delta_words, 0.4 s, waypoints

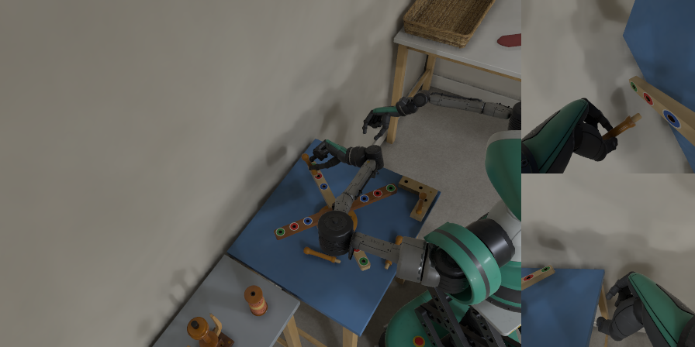R 228 1305 1107, -46 76 -46, -70 1 71, 21, tips 15 22 124, 15 73 126, 6 43 74, -10 40 66, -21 39 59. L -4 1215 920, -93 30 -23, 23 -5 -97, 4, tips 16 -33 124, 16 -58 125, 7 -45 63, -10 -43 56, -22 -42 51. Base. Camera 1401, -12 80 59, 99 15 0

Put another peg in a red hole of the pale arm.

R near 1 close 1t500500500i500499500m500500500r500500500l500500500 L right 26 down 10 away 19 tipnear 1 ccw 4 tipleft 14 close 4t501491497i501509497m500500500r500501500l501502501 B500500500
